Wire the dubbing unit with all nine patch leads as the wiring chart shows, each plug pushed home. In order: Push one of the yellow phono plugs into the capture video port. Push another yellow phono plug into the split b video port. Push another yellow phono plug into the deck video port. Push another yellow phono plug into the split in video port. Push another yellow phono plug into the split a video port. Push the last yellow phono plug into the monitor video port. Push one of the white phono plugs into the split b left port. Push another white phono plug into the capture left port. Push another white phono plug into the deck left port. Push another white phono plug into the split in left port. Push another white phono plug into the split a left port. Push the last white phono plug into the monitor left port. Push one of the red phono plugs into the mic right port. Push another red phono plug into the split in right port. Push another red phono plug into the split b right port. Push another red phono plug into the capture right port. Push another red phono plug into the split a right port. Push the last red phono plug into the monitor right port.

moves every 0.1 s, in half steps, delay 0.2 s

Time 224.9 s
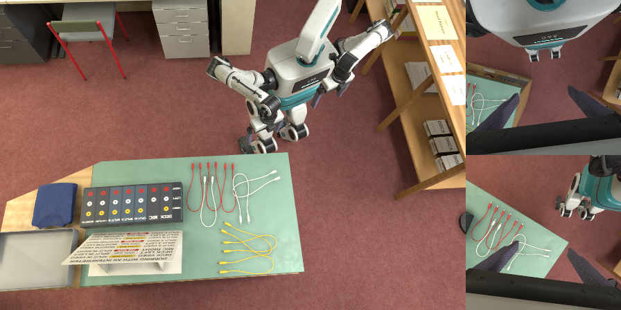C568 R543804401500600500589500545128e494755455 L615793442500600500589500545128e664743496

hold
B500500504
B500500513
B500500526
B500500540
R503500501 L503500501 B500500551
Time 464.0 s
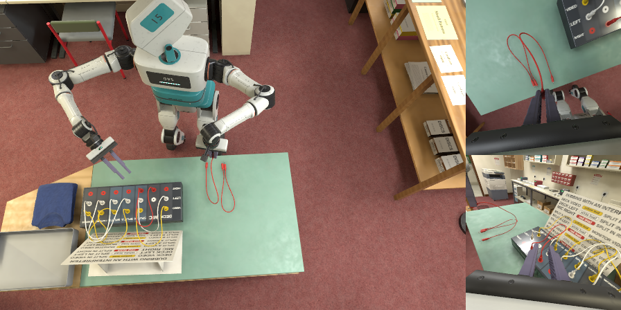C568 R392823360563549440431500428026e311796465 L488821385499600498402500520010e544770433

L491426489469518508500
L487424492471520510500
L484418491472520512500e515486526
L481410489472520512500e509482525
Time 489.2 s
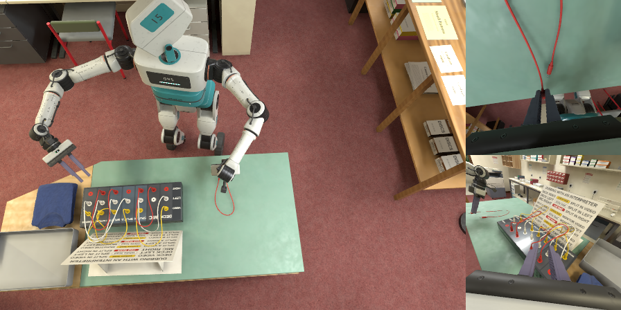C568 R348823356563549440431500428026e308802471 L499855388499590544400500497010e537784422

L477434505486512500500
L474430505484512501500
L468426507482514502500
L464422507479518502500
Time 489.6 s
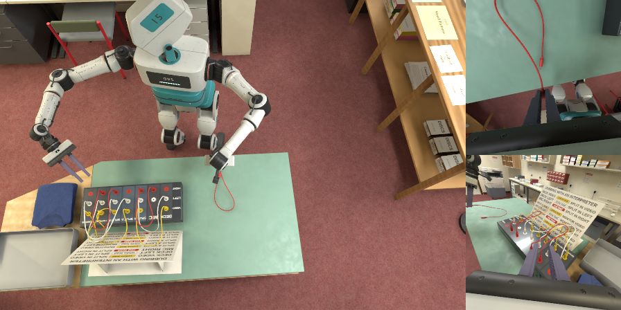C568 R348823356563549440431500428026e308802471 L494842389502594535400500505010e538775426

L458420509478520503500
L453418509476520504500
L452418508474520505500
L450418507474522508500e491458523
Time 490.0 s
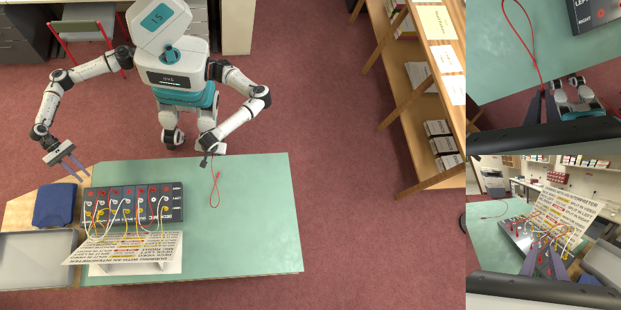C568 R348823356563549440431500428026e308802471 L485824391504599517402500519010e537766430

L446418505475522509500e488458522
L445418503475522509500
L445418500473522510500
L444418499474522512500
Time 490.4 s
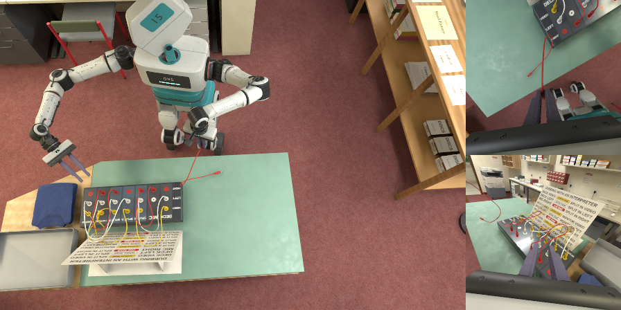C568 R348823356563549440431500428026e308802471 L473805392499600496407500536010e535757435

L442416500476522514500
L441416498476522514500
L440416497474522515500
L439418495475522517500e484476515
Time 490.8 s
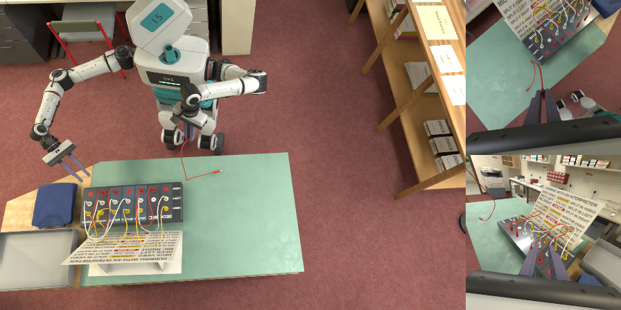C568 R348823356563549440431500428026e308802471 L459784392485596476415500553010e531751438

L438416493476522518500
R501500502 L438416493479522519500
R511498509500496500500 L437416489479522519500
R525498519500490500507 L438418483477522520500
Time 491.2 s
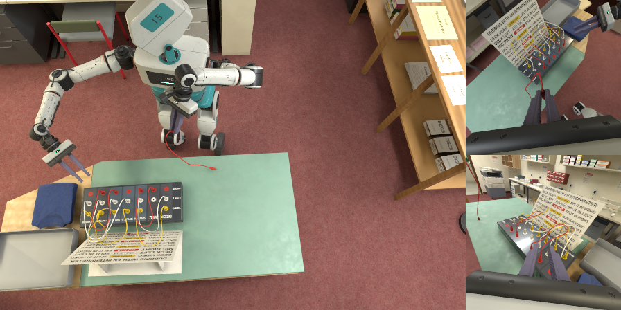C568 R348823356563549440431500428026e308802471 L447767391470589465424500565010e526746440

R542496535500482500500 L441420477478522522500
R557496546500474500513 L443420473481522522500
R567496554500468500500e499496498 L447422470482522524500
R572496558502466499507 L448428472484520523500
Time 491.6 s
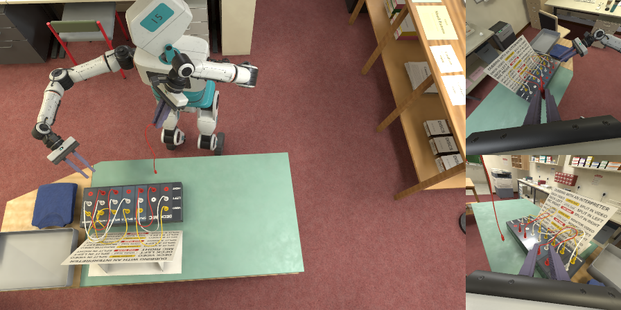C568 R359822365572549450443499418039e307802472 L432747385448575459439500579010e520745438

R573494560500466500500 L454442478486518522500
R571496561500468500500 L461454480488514518500
R571496561502468499500 L469466482491512516500
R570498559502466499500 L472474483493512514500
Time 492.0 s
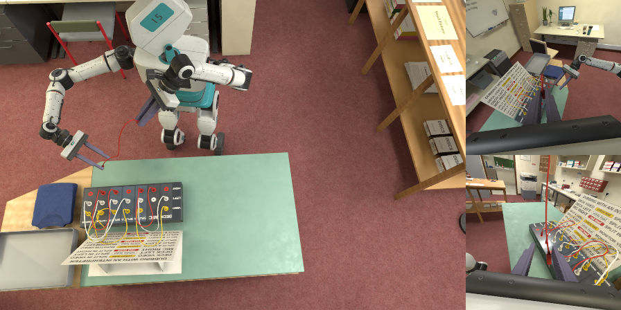C568 R375821378582549470465499406044e308802471 L422735380432562461449500586010e514745435

R568500558500466500500 L477478479492510513500
R564500556500468500500 L480480477493510512500
R554500548500474500500 L481482479493510512500
R542500537500480500500e507496486 L483486482495508511500
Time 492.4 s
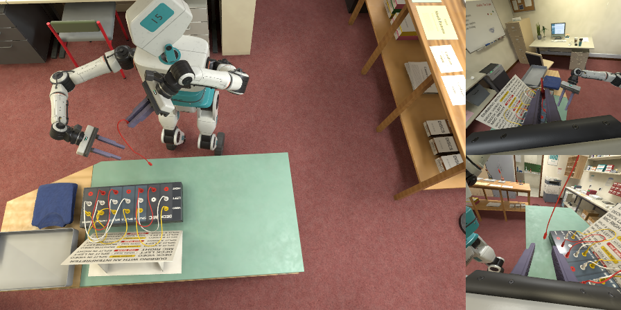C568 R389821390586549491490499401044e310803468 L417730376424554464457500590010e511747432

R527500523500486500500e505492489 L491490489
R515500512500492500500e504496492
R506500506e502500496 L500500500
Re500500500
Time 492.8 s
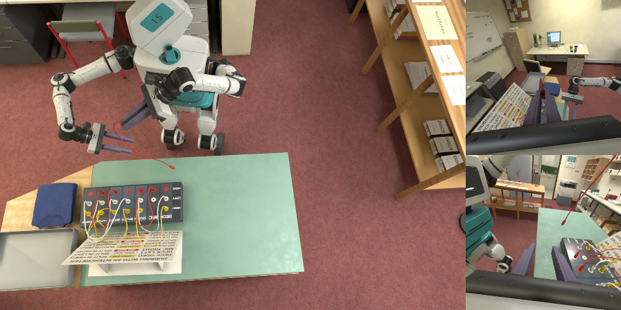C568 R395821395587550498498499400044e311802465 L415728374421550465459500591011e509749431

hold
hold
hold
hold
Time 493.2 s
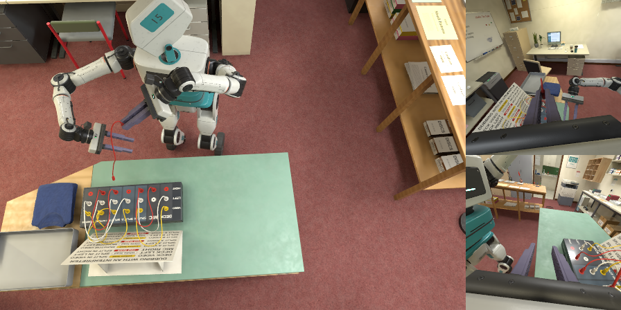C568 R395821395587550498498499400044e311802465 L415728374421550465459500591011e509748431

hold
hold
hold
hold
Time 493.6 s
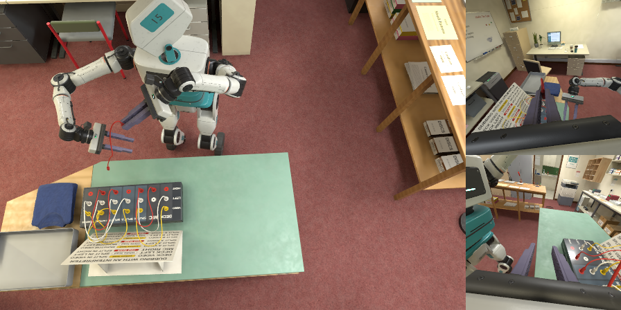C568 R395821395587550498498499400044e311802465 L415728374421550465459500591011e509748431

hold
hold
hold
hold
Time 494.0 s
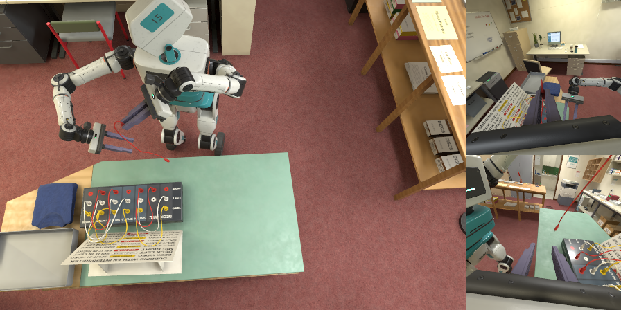C568 R395821395587550498498499400044e311802465 L415728374421550465459500591011e509748431

hold
hold
hold
hold
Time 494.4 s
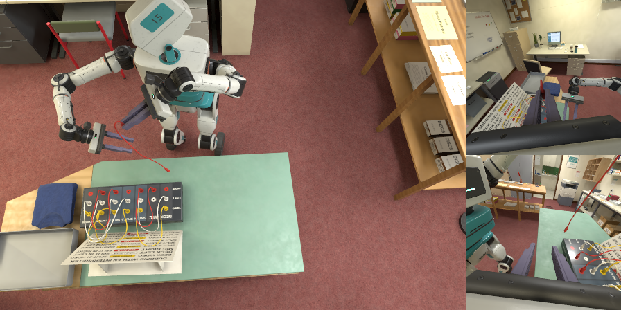C568 R395821395587550498498499400044e311802465 L415728374421550465459500591011e509748431

hold
hold
hold
hold
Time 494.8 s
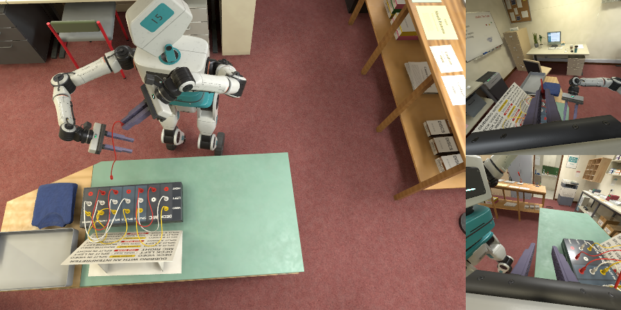C568 R395821395587550498498499400044e311802465 L415728374421550465459500591011e509748431

hold
hold
hold
hold
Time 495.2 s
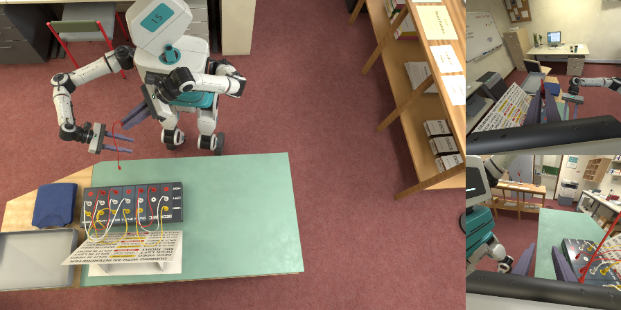C568 R395821395587550498498499400044e311802465 L415728374421550465459500591011e509748431

hold
hold
hold
hold
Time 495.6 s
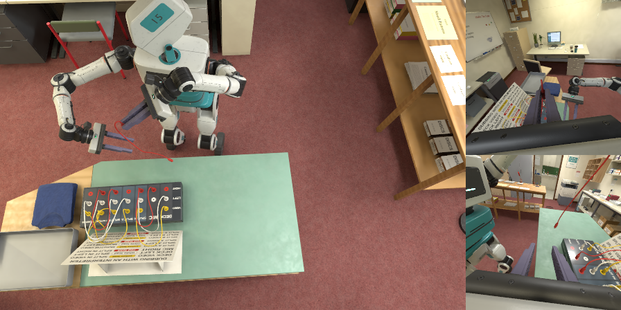C568 R395821395587550498498499400044e311802465 L415728374421550465459500591011e509748431

hold
hold
hold
hold
